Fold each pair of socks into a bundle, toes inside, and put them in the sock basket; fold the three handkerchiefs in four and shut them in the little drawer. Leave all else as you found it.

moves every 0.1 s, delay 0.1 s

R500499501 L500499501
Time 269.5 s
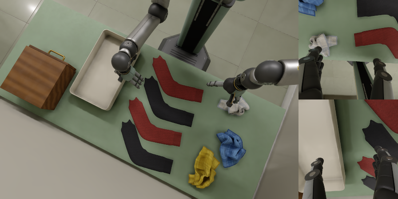C582 R473721308500600499589500453126t500425645i523574647m500574647r477574647e514692384 L594702285501600501411500546126t500576645i523426647m500426647r477426647e660601282

B503500500
B510500500
B521500500
B531500500
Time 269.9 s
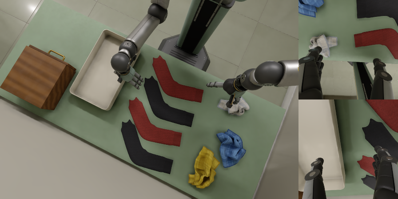C582 R472720306500600499589500453126t500425645i523574647m500574647r477574647e513692382 L593702283500600500411500546126t500576645i523426647m500426647r477426647e659601281

B539500500
B545500499
B549500499
B551500500
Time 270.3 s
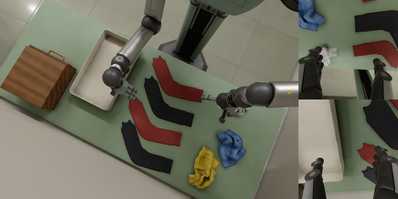C582 R463721289500600500588500453126t500425645i523574647m500574647r477574647e505691368 L584702266501600501411500546126t500576645i523426647m500426647r477426647e652601266

B549500500
B546500500
B542500500
B536500500
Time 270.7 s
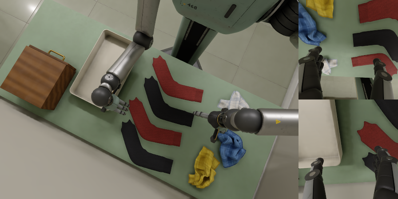C582 R453721270500600500588500453126t500425645i523574647m500574647r477574647e496692348 L574702247501600501411500546126t500576645i523426647m500426647r477426647e642601247

B528500499
B518500499
hold
hold
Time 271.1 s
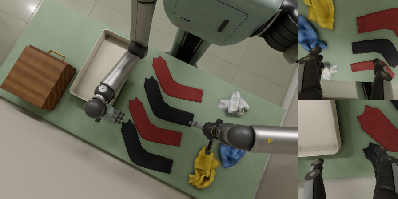C582 R448721261500600500588500453126t500425645i523574647m500574647r477574647e490692337 L569703237501600501411500546126t500576645i523426647m500426647r477426647e636601235

hold
hold
hold
hold
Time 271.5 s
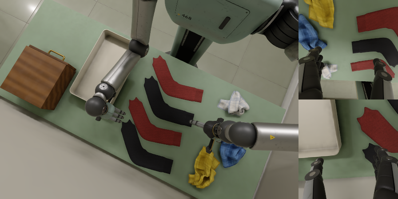C582 R449720262500600499588500453126t500425645i523574647m500574647r477574647e490692337 L570702239500600500411500546126t500576645i523426647m500426647r477426647e636601235

hold
R500499502
hold
hold
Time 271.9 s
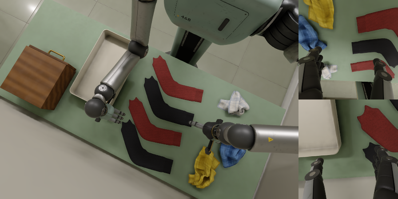C582 R448721261500600500588500453126t500425645i523574647m500574647r477574647e490692337 L569702238501600501411500546126t500576645i523426647m500426647r477426647e636601235

R501499501500501500500t500501500i500499500m500499500r500499500 L499500500500497500500t500498500i500502500m500502500r500502500
R503500501500502500500t500505500i500495500m500495500r500495500 L498501499500493500500t500495500i500505500m500505500r500505500
R505500502500503500500t500508500i500492500m500492500r500492500 L497502499500488500500t500492500i500508500m500508500r500508500
R506500502500503500500t500510500i500490500m500490500r500490500 L496503499500485500500t500490500i500509500m500509500r500509500
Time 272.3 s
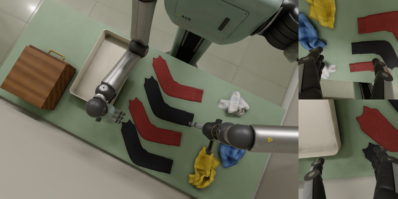C582 R449721261500600500587500451125t500428645i523570647m500570647r477570647e490692337 L569703238501600501408500539124t500572645i523430647m500430647r477430647e635601235

R507499502500503500500t500510499i500490499m500490499r500490499 L496503499500484500500t500490500i500510500m500510500r500510500
R508500503500504500500t500508499i500490499m500490499r500490499 L496504498499483500500t500492500i500510500m500510500r500510500
R509501503500504500500t500507500i500490500m500490500r500490500 L495504498499482500500t500493500i500511500m500511500r500511500
R508500502500504500500t500506500i500490500m500490500r500490500 L495504498500482500500t500494500i500511500m500511500r500511500
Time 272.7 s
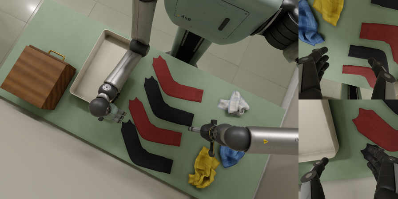C582 R453721262499600500584500447100t500439645i523557646m500557646r477557646e491693339 L567705236501600500401500514101t500561646i523442647m500442647r477442647e634603234

R507500502500505500500t500507500i500489500m500489500r500489500 L495504498500483500500t500494500i500511500m500511500r500511500
R507501503500505500500t500508500i500489500m500489500r500489500 L495505498500482500500t500493500i500511500m500511500r500511500
R507501503500504499500t500508499i500488500m500488500r500488500 L495504498500482500500t500492499i500511500m500511500r500511500e493502498
R508501502500504499500t500509499i500489500m500489500r500489500 L495504498499482500500t500491499i500511500m500511500r500511500e493501498
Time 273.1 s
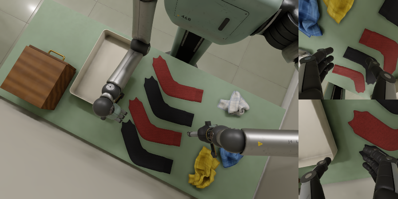C582 R456722263499600500581500441081t500446645i523544646m500544646r477544646e492693340 L565707235501600501401501487081t500555646i523456647m500456647r477456647e631605233

R508501502500504500500t500509500i500495500m500495500r500495500e502499503 L495504498499482500500t500490500i500505500m500505500r500505500e494503498
R507501502499504500500t500510500i500496500m500496500r500496500 L495504499500482501500t500490500i500505500m500505500r500505500
R506501503499504500500t500510500 L495505499500483501500t500490500
R507502503500504500500t500501500i500499500m500499500r500499500 L495505498500482500500t500490500
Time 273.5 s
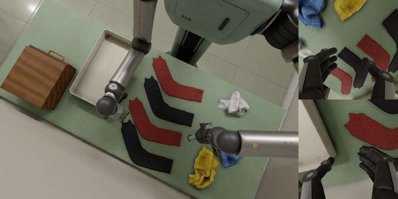C582 R459722263500600499577500436063t500456645i523536647m500536647r477536647e493694342 L563709234500600501408500460063t500544645i523464647m500464647r477464647e629606232

R507502502500504500500t500506500i500495500m500495500r500495500 L495504498500482500500t500494499i500505499m500505499r500505499
R507502502500504500500t500501500i500499500m500499500r500499500 L494505498500482500500t500499500i500501500m500501500r500501500
R507502503500505500500t500505500 L494505498499482500500t500498500
R506502503500505500500t500508499i500497499m500497499r500497499 L495505499499482500500
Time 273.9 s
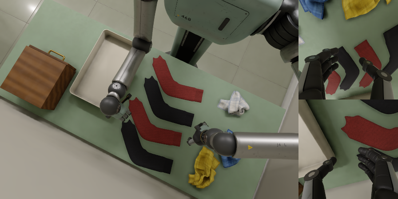C582 R463723263500600500573500431056t500460645i523534647m500534647r477534647e494695344 L561712232500600500423500437053t500538645i523467647m500467647r477467647e627609232

R506502503500504500500t500516497i500492499m500492499r500492499 L495505499500482500500i500499500m500499500r500499500
R506502503500504500500t500501500i500501500m500501500r500501500 L494504499500483500500
R506502503500504500500 L494505498500483500500e493503497
R506502502500504500500 L494505498500482500500e492502497
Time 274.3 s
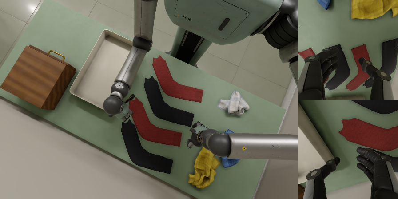C582 R465725264500600500568500426045t500469644i523531646m500531646r477531646e495695345 L558714231500600500443500418053t500536645i523466647m500466647r477466647e624611231

R506502502500504500500 L494504499500482500500
R506502503500504500500 L495504499500482500500
R506503503500504499500 L495505498500482500500
R506503503500504499500 L494505498500482500500
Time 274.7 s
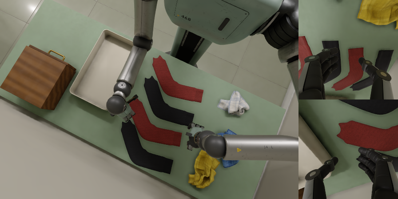C582 R468726265500600500563500422052t500464645i523534646m500534646r477534646e495696347 L556717230500600500468500405053t500536645i523466647m500466647r477466647e622613231

R505503503500504500500 L493505499499482500500
R505503503500505500500 L493505499499482500500
R505502503500504500500 L493505499500482501500
R505502503500503500500 L494505499500483501500
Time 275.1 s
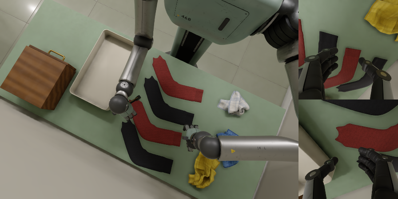C582 R471728266500600500557500418053t500464645i523534646m500534646r477534646e496696348 L553720229500600500495500400053t500536645i523466647m500466647r477466647e619616230

R506503503500503500500 L494506499500482500500
R506504503500503500500 L493505499500482500500
R505504503499503500500 L493505499500483500500
R505504503499503500500 L494506499500483500500
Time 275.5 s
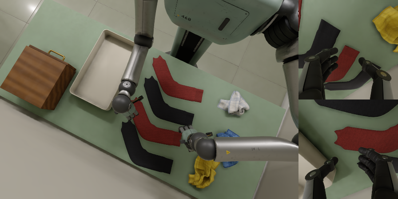C582 R473729266500600500554500416053t500464645i523534646m500534646r477534646e496697350 L550722228500600500522500403053t500536645i523466647m500466647r477466647e616619230

R505505502500503500500 L494506499500482500500e493505500
R505506502500503500500 L493507499500482500500e492506500
R504506503500502500500 L493507498500482500500e492507500
R504506504500502500500 L493507499500482500500e492507500
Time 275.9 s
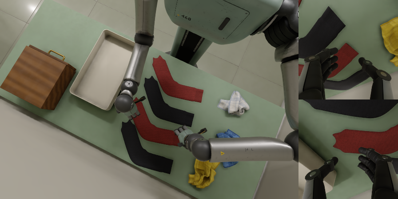C582 R475732267500600500550500413053t500464645i523534646m500534646r477534646e497697352 L547726227500600500548500412053t500536645i523466647m500466647r477466647e613622230

R505506503500503500500 L493507499499482500500
R505506503500503500500 L493509499499482500500
R504507503500503500500 L494510499500482501500
R504507503500503500500 L494510499500482501500
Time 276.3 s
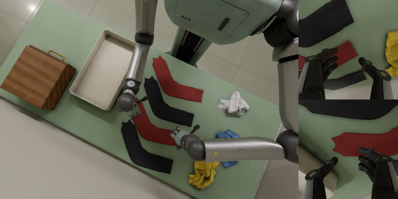C582 R477735268500600500546500411053t500464645i523534646m500534646r477534646e497698354 L544730226500600500570500429053t500536645i523466647m500466647r477466647e610625230

R504507503500503500500 L494511499500482500500
R504508503500502500500 L493512499500482500500
R504508503500502500500 L494513500500483500500
R504507503499503500500 L493513500500483500500
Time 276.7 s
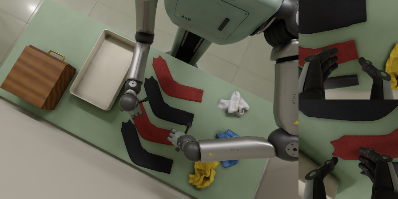C582 R479739269500600500543500410053t500464645i523534646m500534646r477534646e497698356 L541735225500600500587500451053t500536645i523466647m500466647r477466647e607630231

R504507503499503500500 L494513499500483500500
R504506503500502500500 L494512499500485500500
R503505502500502500500 L495510500499488500500
R502504501 L497507500499491500500
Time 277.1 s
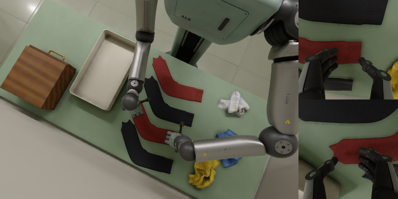C582 R481742269500600500539500408053t500464645i523534646m500534646r477534646e498698357 L539741224500600500596500473053t500536645i523466647m500466647r477466647e603636232

L499503501500495501500
hold
L500499501
hold
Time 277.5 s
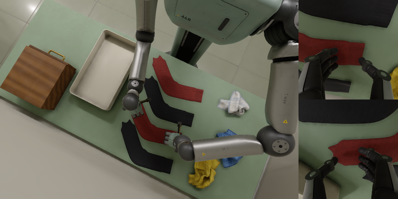C582 R481743269500600500538500408053t500464645i523534646m500534646r477534646e498698358 L538743224500600500598500480053t500536645i523466647m500466647r477466647e603637233

hold
hold
R500499502 L500498502
hold
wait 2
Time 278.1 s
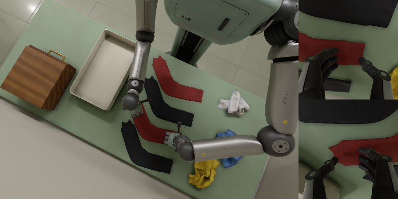C582 R481743270500600500539500408053t500464645i523534646m500534646r477534646e498699358 L538743224500600500598500479053t500536645i523466647m500466647r477466647e603637233

R500502501 L500502501
R500504501 L500504501e495499500
R500505501 L500505502
R500506501 L500505501
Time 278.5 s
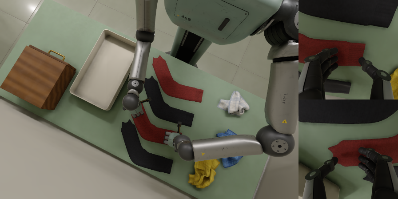C582 R481744270500600500538500408053t500464645i523534646m500534646r477534646e498698358 L538744224500600500598500479053t500536645i523466647m500466647r477466647e602637233

R500506501 L500506501
R500504501 L500504501
R500502501 L501502501
hold
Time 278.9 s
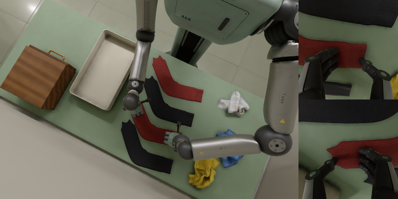C582 R481746270500600500539500408053t500464645i523534646m500534646r477534646e498698358 L538746224500600500598500479053t500536645i523466647m500466647r477466647e601638233

hold
hold
R500501501 L500501501
R500502501 L500502501
R500503501 L500502501
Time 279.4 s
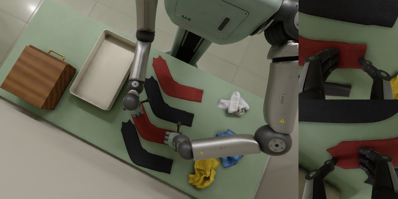C582 R481747270500600500538500408053t500464645i523534646m500534646r477534646e498698359 L538747224500600500598500479053t500536645i523466647m500466647r477466647e602639233

R500503501 L500502501
hold
hold
hold
R500502502499500499500i500501501m500501501r500501501 L500501500500500501500
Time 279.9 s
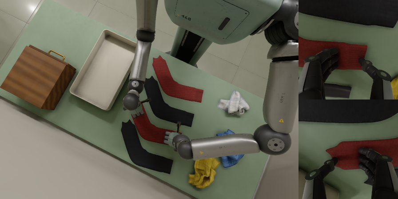C582 R481747270500600499539499408052t500464645i523534646m500534646r477534646e499698359 L538748224500600500598500479053t500536645i523466647m500466647r477466647e601639234

R500502502497500498500 L500501501500500502500
hold
L500501501
hold
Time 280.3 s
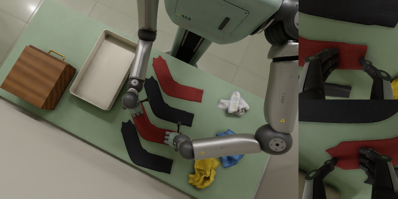C582 R481747270502600497539496408053t500464645i523535647m500535647r477535647e501699360 L538748224498600500598502479053t500536645i523466647m500466647r477466647e602639234

hold
R500503500t500503501i500496500m500496500r500496500 L499501501t500496500i500504500m500504500r500504500
R501503499t500505501i500494500m500495500r500495500 L497501502t500495500i500505500m500505500r500505500
R501503498t500505500m500494499r500494499 L496501502i500505500m500505500r500505500
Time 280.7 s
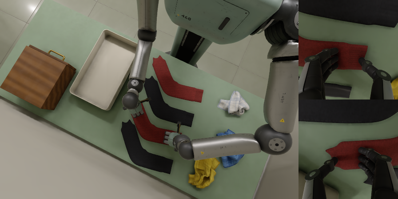C582 R481747269501600497539497408052t500464645i523533647m500533647r477533647e500699359 L538748224498600500598502479050t500535645i523467647m500467647r477467647e602639234

R501503498t500505500i500494500m500494500r500494500 L497501502t500495500i500505500m500505500r500505500
R501503498t500505500i500494500m500495500r500495500 L497501501t500495500i500505500m500505500r500505500
R502503498t500505500i500494499m500495500r500495500 L497501502t500495500i500505500m500505500r500505500
R502503498t500505500i500494500m500495500r500495500 L497501502t500495500i500505500m500505500r500505500
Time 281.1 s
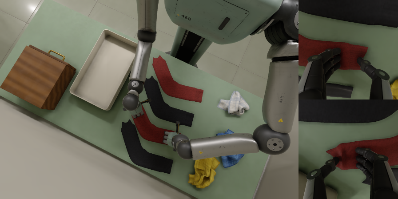C582 R481747268501600497538497408041t500468645i523526647m500527647r477527647e500698358 L536748225498600500598502479040t500531645i523473647m500473647r477473647e601640234

R502503498t500505500i500494500m500495500r500495500 L496501502t500495500i500505500m500505500r500505500
R502503498t500505500i500495500m500495500r500495500 L496501502t500495500i500505500m500505500r500505500
R501503498t500505500i500494500m500495500r500495500 L497501502t500495500i500505500m500505500r500505500
R501503498t500505500i500494500m500495500r500495500 L497501502t500495500i500505500m500505500r500505500
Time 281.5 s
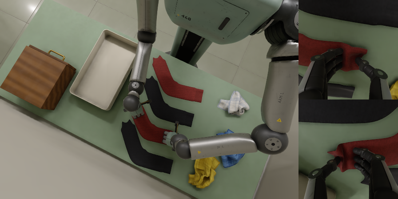C582 R482747267501600497538497408032t500472645i523520647m500521647r477521647e500698357 L535748225498600500598502479030t500527645i523479647m500479647r477479647e599640234

R502503498t500505500i500494500m500495500r500495500 L496501502t500495500i500505500m500505500r500505500
R502503498t500505500i500494500m500495500r500495500 L497501502t500495500i500505500m500505500r500506500
R502503498t500504500i500494500m500495500r500495500 L497501502t500495500i500505500m500505500r500505500
R502503498t500504500i500494500m500495500r500495500 L497501502t500496500i500505500m500505500r500506500
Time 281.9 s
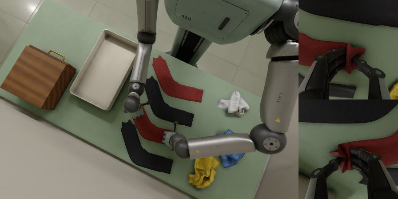C582 R483747265501600497538497408021t500477645i523514647m500515647r477516647e500698356 L534748225498600500598502479019t500521645i523485647m500484647r477485647e598640234

R501503499t500504501i500494500m500495500r500495500 L497501502t500496500i500505500m500505500r500506500
R501503499t500504501i500494500m500495500r500495500 L497501502t500496501i500505500m500505500r500506500
R501503499t500504500i500494499m500495500r500495500 L497501502t500496501i500505500m500505500r500506500
R501503499t500505500i500494500m500495500r500495500 Lt500496501i500505500m500506500r500506500
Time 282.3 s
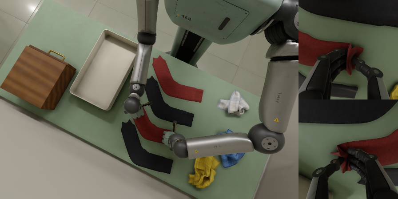C582 R483747264502600497538496408011t500481645i523507647m500509647r477510647e500698355 L532748225498600500598502479009t500517645i523490647m500490647r477491647e597640234

Rt500505500i500494500m500495500r500495500 Lt500495500i500505500m500506500r500506500
Rm500495500r500495500 L500502501t500494500i500506500m500506500r500506500
Rt500505500m500495500r500495500 Lt500494499i500506499m500507499r500505499
Rt500505500m500495500r500494500 Lt500493498i500503499m500505498r500504498
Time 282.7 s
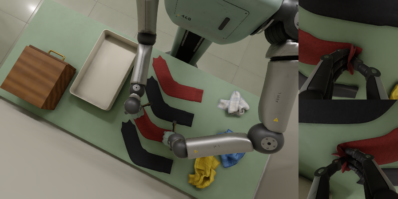C582 R483747264502600496539496408003t500484645i523501647m500505647r477505647e500698354 L532748226498600500598502479002t500514646i523496647m500494648r477497648e597640234

Rt500501500m500498500r500498500 Lt500482492i500508496m500512495r500510495
Rt500511495i500494497m500492496r500494497 Lt500473485i500513493m500517492r500514493
Rt500522489i500489494m500487493r500489494 Lt500471483i500513493m500519491r500513493
Rt500529484i500486492m500483491r500485492
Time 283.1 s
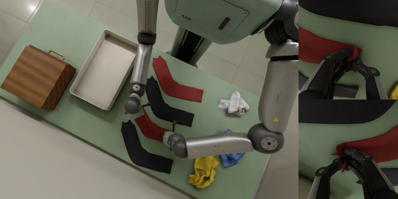C582 R483747264502600496539496408000t500486645i523498646m500504647r477501646e500698354 L532748225498600500598502479001t500511645i523504643m500493648r477508642e597640234

Rr500489494 Lr500504498
Rt500526485 Li500502499
Rr500495497
Ri500499499 Lm500522490
hold
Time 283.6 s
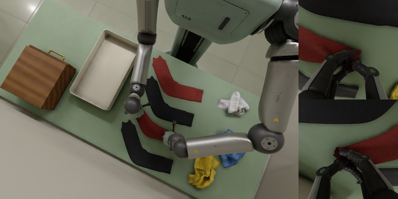C582 R483747264502600496539496408000t500489644i523488640m500506647r477493642e500698354 L532748225498600500598502479000t500509645i523510640m500491648r477512640e597640234

R500501502i500499500 L500501501
R500497502 L500496502
R500490501 L500489502
R501482501t500522487 L500481502
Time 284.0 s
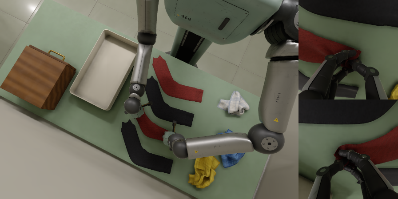C582 R483747264502600497539496408000t500491643i523487640m500508648r477493642e500698355 L532747226498600500598502479000t500508644i523509640m500490649r477513640e597640234

R503477502m500477489 L500476504t500477486
R503476504 L500476505
R503476505 L501476506t500479487
R505477507 L502476509
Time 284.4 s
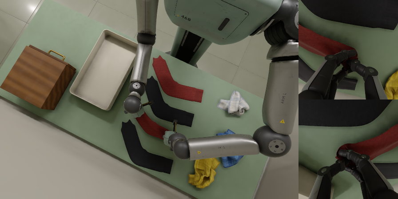C582 R484738264502600496538496408000t500495642i523487640m500510649r477493642e500698354 L532738227498600500598502479000t500504643i523509640m500487650r477513640e599636233

R508478511 L504477513i500502499
R510479516 L507478518e506484496
R512482520 L509482522e504481496
R513488522 L510488523m500527488e505485497
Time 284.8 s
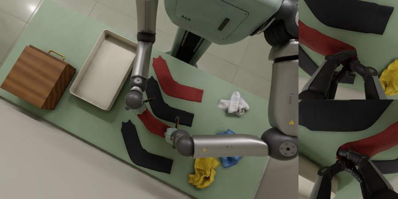C582 R487728269502600496538496408000t500496641i523487640m500510650r477490641e500698356 L533728232498600500598502479000t500504642i523510640m500487650r477513640e603630231

R511495521500501500500 L510495522e504489498
R511498520r500499500 L510498521e504490498
R512499520e499501518 L510499521501501500500e504495499
R512500522e498500519 L511499521
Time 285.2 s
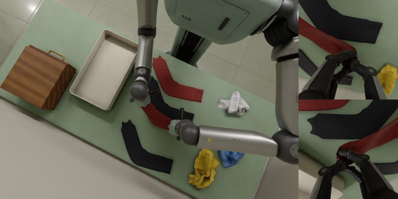C582 R493725278501600496538496408000t500496641i523487640m500511650r477489640e500699364 L538725241498600500598502479000t500503642i523511640m500487650r477513640e605624230

R512500523 L511499522500501500500
R512500523500501500500 L511500523
R513499523 L511500523
R513499523 L512500523
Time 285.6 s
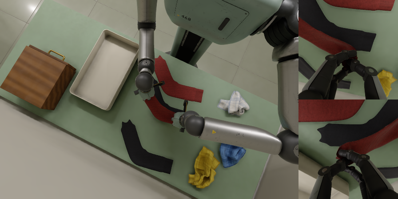C582 R498725287501600496537496407000t500496641i523487640m500511650r477489640e500699374 L543725250498600500598502478000t500503642i523511640m500487650r477513640e608625230

R513500524 L512500523500501499500
R513500524500501500500 L512500523e500501500
R514500525 L512499524e499496499
R513500526 L513499524e498492498
